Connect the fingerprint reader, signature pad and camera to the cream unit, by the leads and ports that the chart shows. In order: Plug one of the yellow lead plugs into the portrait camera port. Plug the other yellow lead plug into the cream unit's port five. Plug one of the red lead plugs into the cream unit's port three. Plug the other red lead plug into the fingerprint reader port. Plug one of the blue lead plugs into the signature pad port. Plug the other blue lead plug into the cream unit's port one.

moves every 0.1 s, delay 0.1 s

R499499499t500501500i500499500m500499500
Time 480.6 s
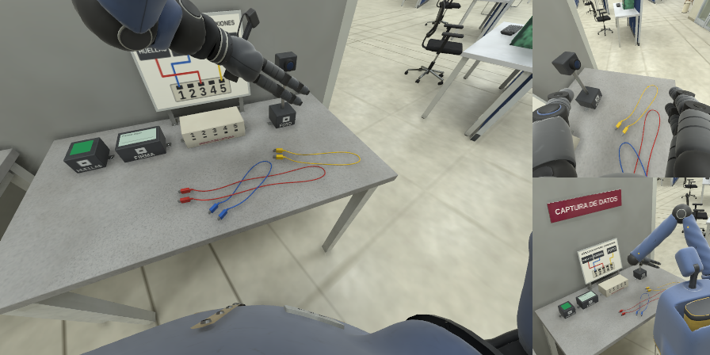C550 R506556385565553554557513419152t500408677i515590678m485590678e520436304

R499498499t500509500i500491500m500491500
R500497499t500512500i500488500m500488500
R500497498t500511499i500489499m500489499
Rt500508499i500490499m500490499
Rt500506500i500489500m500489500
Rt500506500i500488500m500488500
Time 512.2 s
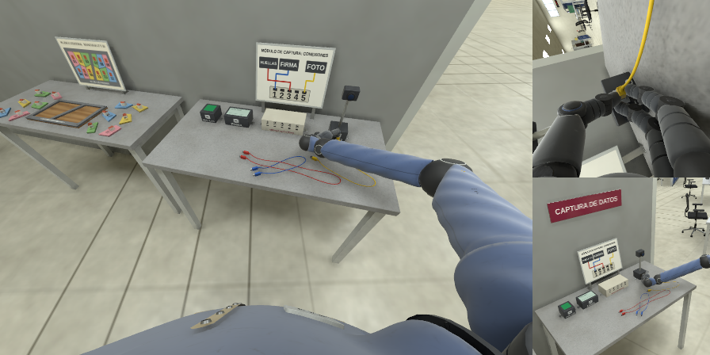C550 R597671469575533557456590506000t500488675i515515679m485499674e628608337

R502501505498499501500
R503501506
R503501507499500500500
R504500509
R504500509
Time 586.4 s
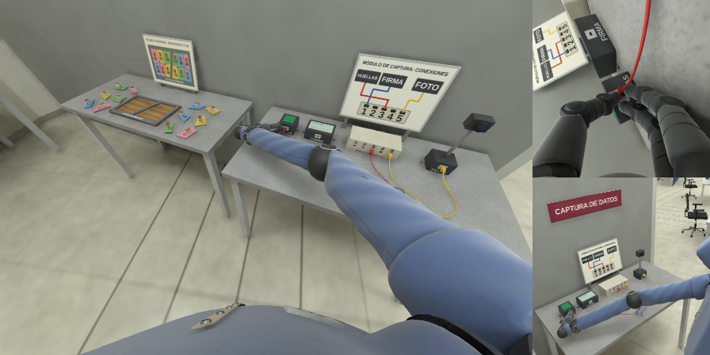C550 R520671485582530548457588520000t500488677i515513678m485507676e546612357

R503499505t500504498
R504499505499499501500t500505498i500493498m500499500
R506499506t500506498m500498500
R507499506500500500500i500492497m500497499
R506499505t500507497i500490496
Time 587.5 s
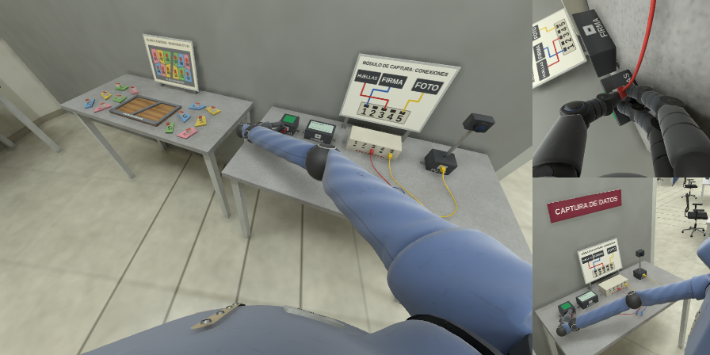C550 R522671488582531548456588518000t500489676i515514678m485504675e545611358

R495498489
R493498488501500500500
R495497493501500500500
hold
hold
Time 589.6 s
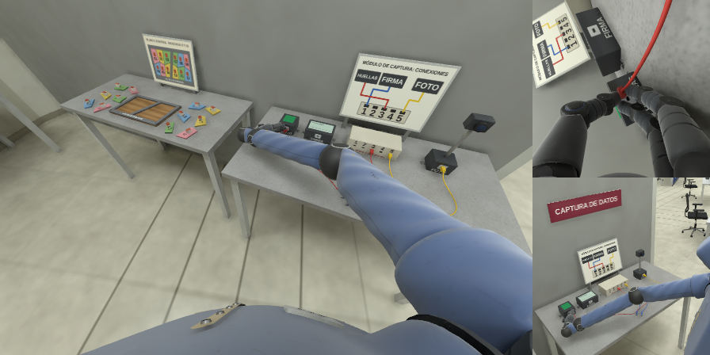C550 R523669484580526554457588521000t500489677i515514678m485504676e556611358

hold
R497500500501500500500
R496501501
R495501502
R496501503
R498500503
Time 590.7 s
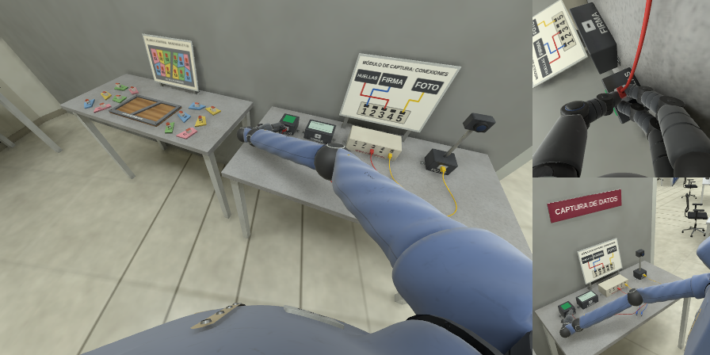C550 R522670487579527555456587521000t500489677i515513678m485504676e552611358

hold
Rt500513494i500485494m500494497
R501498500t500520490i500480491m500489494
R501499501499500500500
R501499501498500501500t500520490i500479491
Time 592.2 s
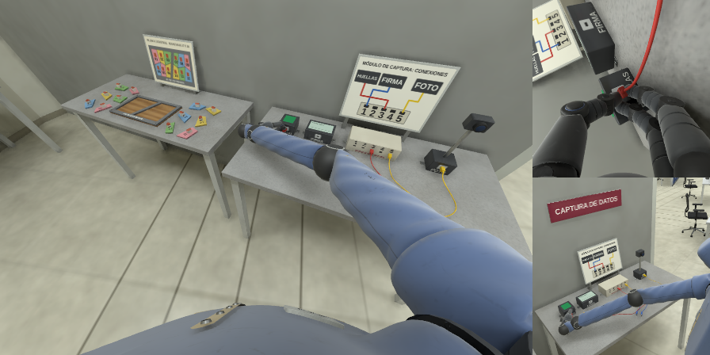C550 R523671489578533552453587514000t500491675i515514678m485501674e551612359

R508500507
hold
hold
R506500503
R505500499
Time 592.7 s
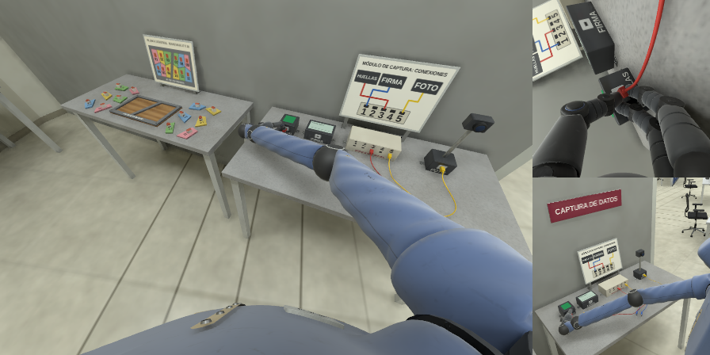C550 R523671489578533552453587514000t500491675i515515679m485501673e551612359

R503500495
R500500491
R497499489
R495498488
hold
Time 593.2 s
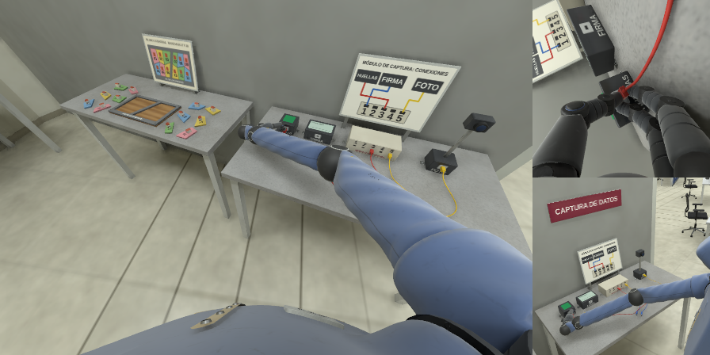C550 R523672486578533553453587514000t500492675i515516680m485501674e555613357

hold
R499499499500501500500
hold
hold
hold
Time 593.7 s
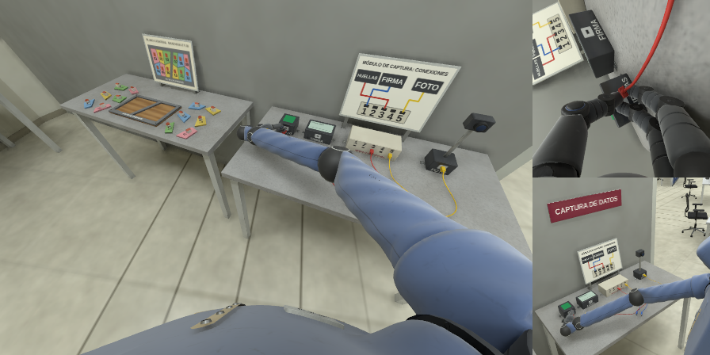C550 R522672484578534552453587514000t500492675i515515679m485501674e555613357

R498496498503499502500
R497494497507499505500
R497493495510498508500
R495492494513497510500
R496491494514497512500
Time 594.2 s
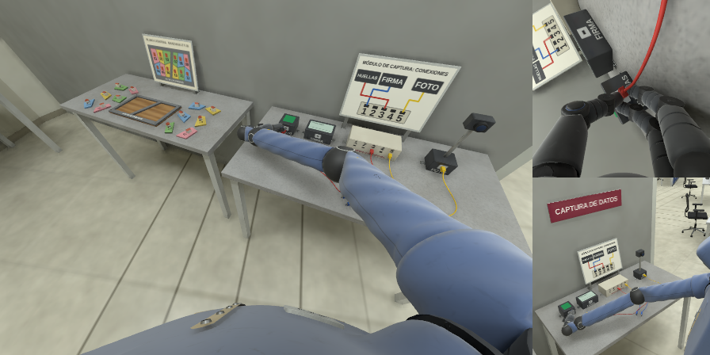C550 R521670483575534557447582521000t500492675i515515679m485501674e561613357

R495491493514497513500
R496491493514497513500
R496492493513497513500
R496492492513498514500
R496494491512498515500
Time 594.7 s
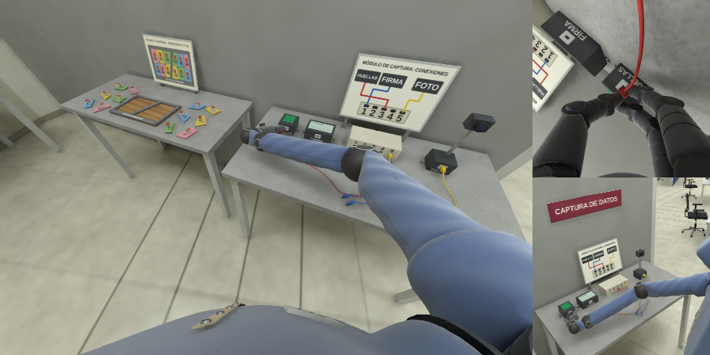C550 R518666480563535569428560536000t500492675i515515679m485501674e576611356

R499495491512497515500
R500497490511497515500
R501500491510497516500
R501504492510497516500
R502506493510497516500
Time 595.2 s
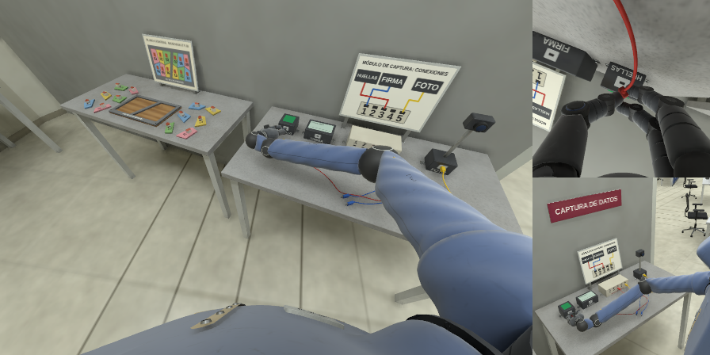C550 R518665476550536579414528541000t500492675i515515679m485501674e589610354

R502506494509497517500
R502507494508497517500
R502508495507497517500e516521484
R502508497507497518500t500519490i500479490
R502509497506497518500
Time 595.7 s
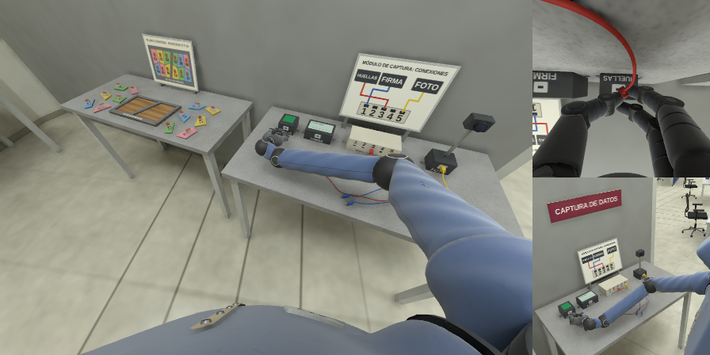C550 R518669474534536587408493539000t500492675i515515679m485501674e600615348

R502509497506497518500
R502510497505498518500
R500509498505497519500
R500508498504497518500
R501507498503498514500
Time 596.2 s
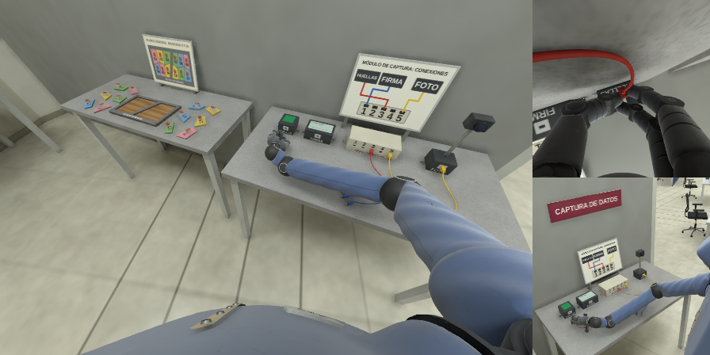C550 R519674473518537591415459533000t500492675i515515679m485501674e607629336

R500506498502498510500t500514493i500484494m500493497
R500505499t500505498i500495498m500498499
R499506499t500499500i500501500m500501500
Rt500498500i500502500m500502500
Rt500497500i500502500m500503500
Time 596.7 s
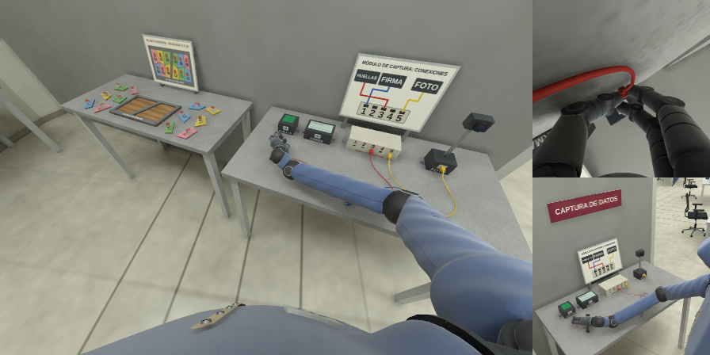C550 R519678473510537593422446530000t500491676i515516679m485502674e609636330

R500502499501500501500t500496499i500503499m500504500
Rt500487500i500508499m500514502
Rt500484501i500508499m500515503
R501502498501500500500t500483502i500503500m500512503
R501500498499499499500t500486502i500498500m500507502
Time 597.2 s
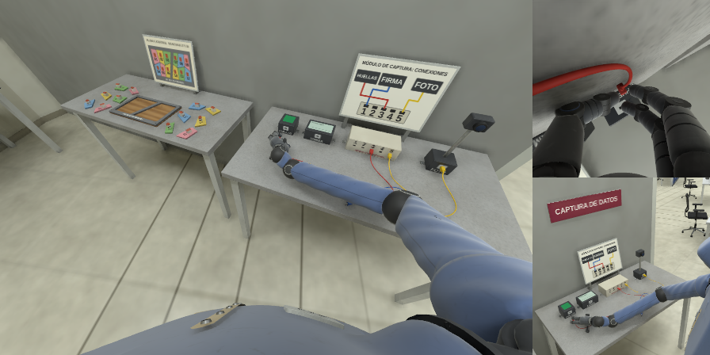C550 R519677474510537592422446530013t500483675i515524678m485514676e609636330

R500497498497498498500t500488501
R499493498494496496500t500489502
R498490498492495495500
R498488498491495495500t500496502m500501500
R496487498491495495500t500506500
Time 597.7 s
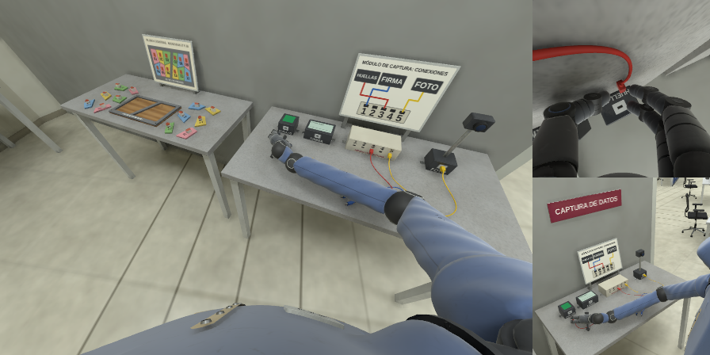C550 R519675473508545589417453531030t500469677i515522678m485521678e611636329

R496487498491496494500t500508500
R496488499491496494500t500507499
R496490499492496495500
R497493498494497497500t500502500
R499495499t500501500
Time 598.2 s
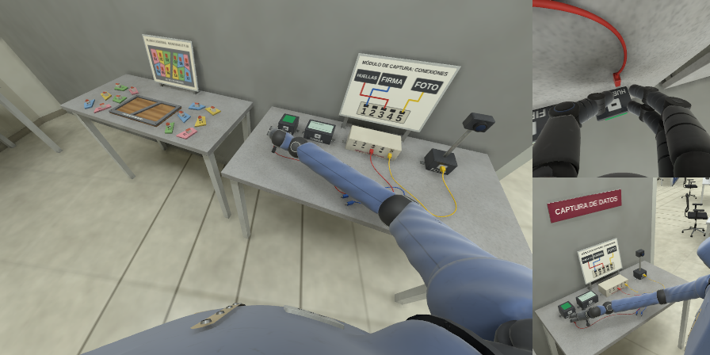C550 R517670472506558582411466530023t500476677i515522678m485521678e606640328

hold
R499498499499500499500
hold
R498499499500500500500
hold
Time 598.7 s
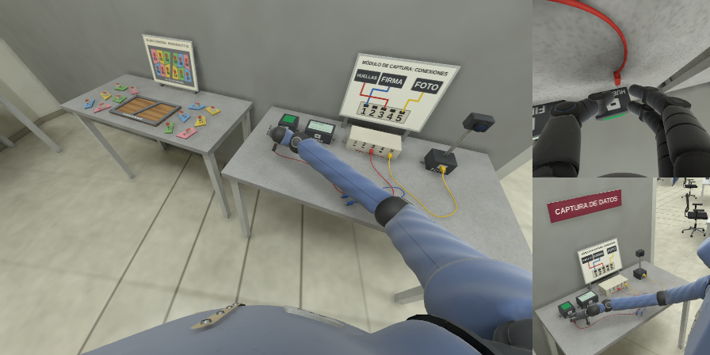C550 R517669472506560580410469530022t500477677i515522678m485521678e604641327

hold
hold
R499504499500497500500
R498510500500494500500
R498514499500495500500e505499498
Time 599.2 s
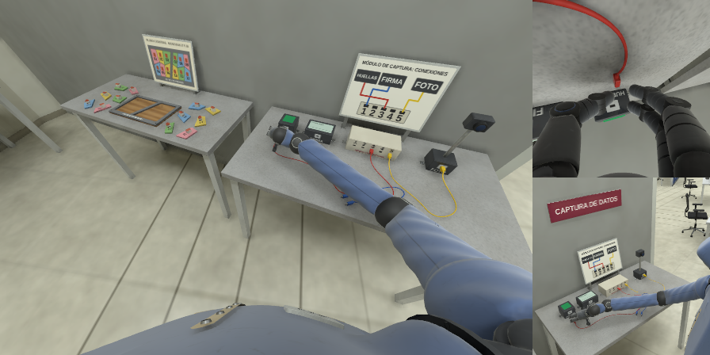C550 R517671472503560580409469528022t500477677i515522678m485521678e605642327

R498514499500497500500t500504500i500496500m500496500e504499499
R499509499t500505500i500495500
R499504499t500505500i500495500m500495500
R499501499t500505500i500495500m500495500
R499501499t500505500i500495500m500495500
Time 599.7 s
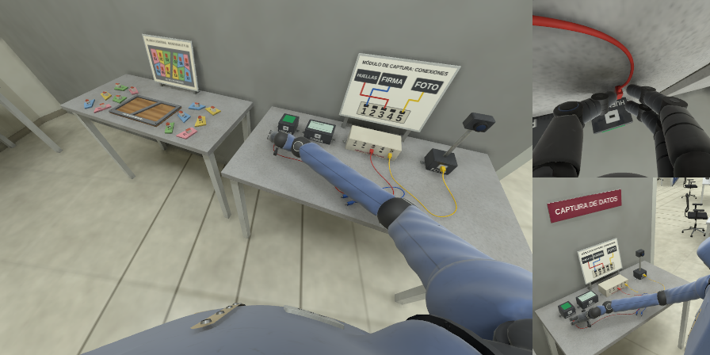C550 R516676472500560580408469524013t500482677i515517678m485517678e606642326

R499501499t500505500i500495500m500495500
Rt500505500i500495500m500495500
R500500499t500505500i500495500m500495500
Rt500500499i500499500m500495500
R500500499t500499499m500495500
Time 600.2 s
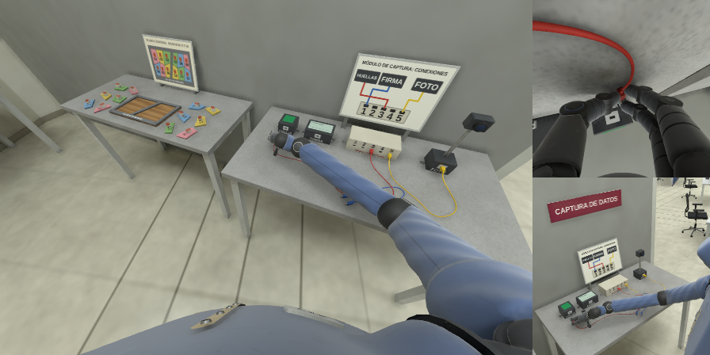C550 R516677472500560580408468524002t500488677i515513679m485510678e606642326

Ri500499499m500495500
R499499499m500495500
R499498499t500504499i500495498m500499499
R499497499t500508497i500492497m500497497
R499496499t500510496i500490496m500496497
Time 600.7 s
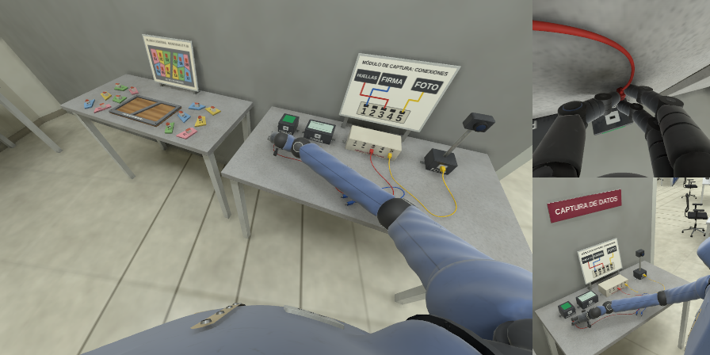C550 R516677472500560580408468524000t500487676i515513678m485504678e606642326

R499491499t500506498i500493498m500498499
R499485499t500502500i500495499m500501501
R499482499
R499484499t500503499
Rm500499500
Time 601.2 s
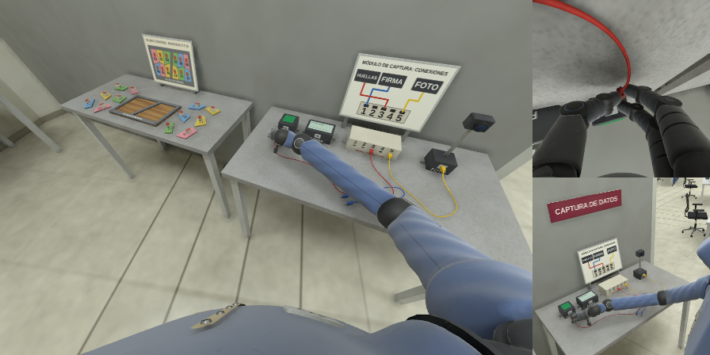C550 R516671472500560580408468524000t500489676i515512679m485504677e606642326

R499496500
hold
R499498499
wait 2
R499496499501500496500
R498494499502500492500
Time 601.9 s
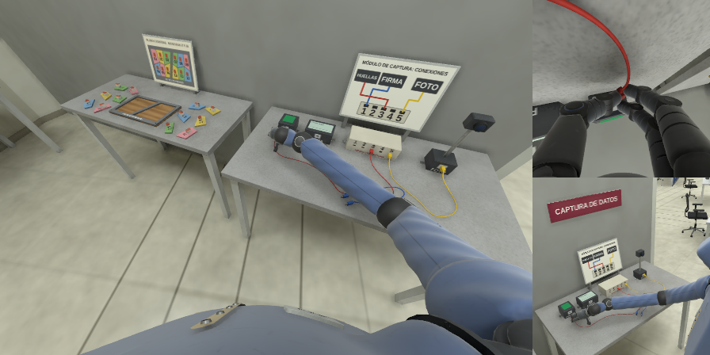C550 R517670472500560580408468524000t500489676i515512679m485504677e606642326

R496491500502501488500
R495489501502502484500
R493488501501502482500t500504498i500494497m500498499
R492489502500502482500t500504499i500494498
R490491502499503482500t500505498
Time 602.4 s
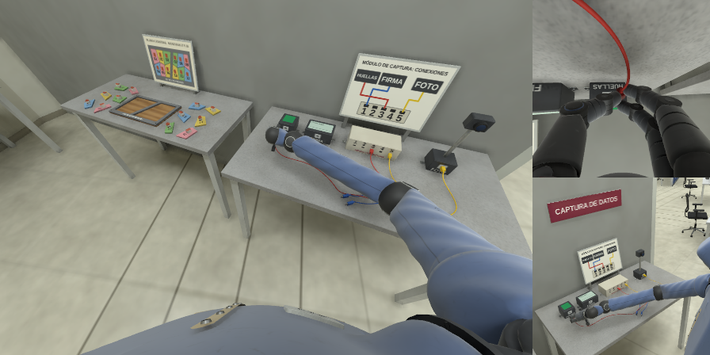C550 R515666473515556581404490525000t500489676i515512679m485504677e605630336

R489492503498503481500i500493498m500498499
R489494504497503481500t500507497i500492497m500497499
R488495504496503482500i500491496m500496498
R488497505495504483500t500508496i500490496
R489499505495504483500t500509496m500495498
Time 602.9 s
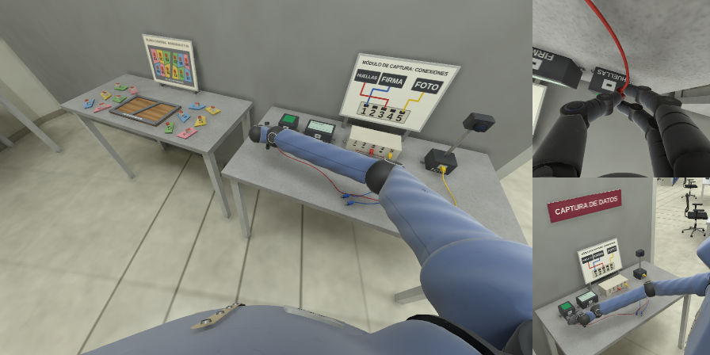C550 R512663474535550579406520529000t500489676i515512679m485503677e593618349

R490500506494504483500m500496498
R491502507493504483500
R492503507492505483500
R494503507491505484500
R495504507490505485500
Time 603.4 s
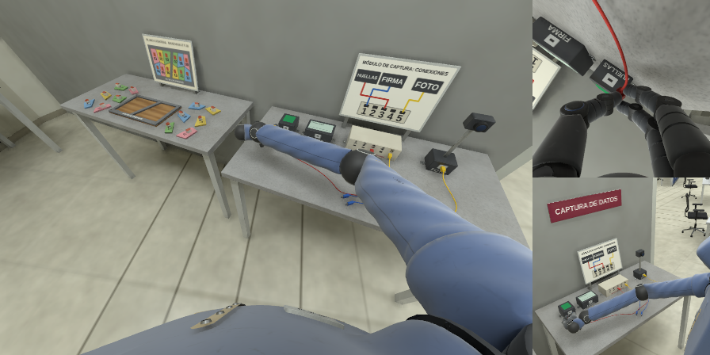C550 R507665478557544569422554531000t500490676i515511679m485502676e571614356

R497505507490505486500
R498505507490505486500
R500505506490504487500
R500503505491504490500
R501502503494503494500
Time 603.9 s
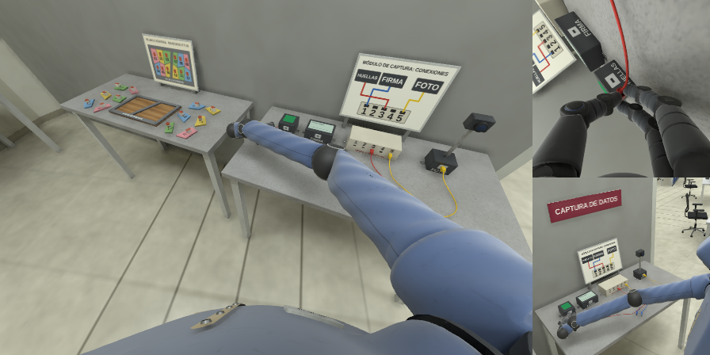C550 R507668482574538556442578524000t500490676i515511679m485502676e548611358

R500500500497501497500
Rt500507497i500491497m500497499
Rt500504499i500494498m500499500
Rt500503499m500501500
hold
